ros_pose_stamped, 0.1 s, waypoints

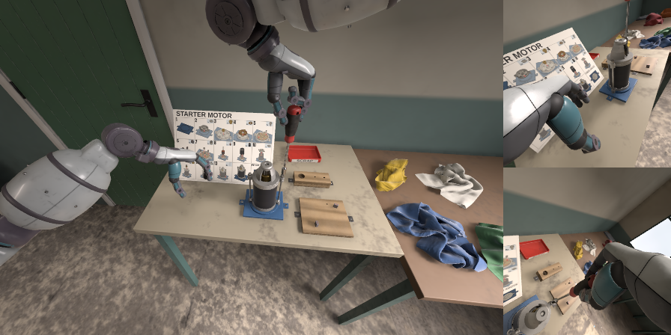R 648 -53 380, -14 -13 -98, 44 -90 6, 11, tips 22 37 152, 23 82 155, 9 55 79. L 618 244 126, -18 -25 -95, -81 58 0, 84, tips 22 -6 153, 34 -110 155, 9 -110 154. Base. Camera 205 8 611, 73 7 -69, 9 -100 0
right_pose: {position: {x: 0.6478, y: -0.0530, z: 0.3803}, orientation: {x: 0.971, y: 0.221, z: -0.081, w: 0.051}}
right_gripper: {position: 0.0111}
right_thumb: {thumb_x: 0.0220, thumb_y: 0.0372, thumb_z: 0.1523}
right_index: {index_x: 0.0234, index_y: 0.0821, index_z: 0.1546}
right_middle: {middle_x: 0.0089, middle_y: 0.0553, middle_z: 0.0785}
left_pose: {position: {x: 0.6175, y: 0.2443, z: 0.1262}, orientation: {x: 0.451, y: -0.879, z: 0.070, w: 0.140}}
left_gripper: {position: 0.0840}
left_thumb: {thumb_x: 0.0216, thumb_y: -0.0059, thumb_z: 0.1533}
left_index: {index_x: 0.0335, index_y: -0.1102, index_z: 0.1547}
left_middle: {middle_x: 0.0088, middle_y: -0.1104, middle_z: 0.1543}
base: {forward: 0.0000, left: 0.0000, turn_left: 0.000}

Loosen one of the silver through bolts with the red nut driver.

right_pose: {position: {x: 0.6486, y: -0.0529, z: 0.3786}, orientation: {x: 0.984, y: -0.150, z: -0.095, w: 0.022}}
right_gripper: {position: 0.0003}
right_thumb: {thumb_x: 0.0273, thumb_y: 0.0776, thumb_z: 0.1350}
right_index: {index_x: 0.0311, index_y: 0.0406, index_z: 0.1363}
right_middle: {middle_x: 0.0088, middle_y: 0.0553, middle_z: 0.0800}
left_pose: {position: {x: 0.6190, y: 0.2441, z: 0.1265}, orientation: {x: 0.452, y: -0.878, z: 0.069, w: 0.140}}
left_gripper: {position: 0.0845}
left_thumb: {thumb_x: 0.0217, thumb_y: -0.0055, thumb_z: 0.1533}
left_index: {index_x: 0.0337, index_y: -0.1100, index_z: 0.1546}
left_middle: {middle_x: 0.0088, middle_y: -0.1107, middle_z: 0.1544}
base: {forward: 0.0003, left: -0.0004, turn_left: -0.001}
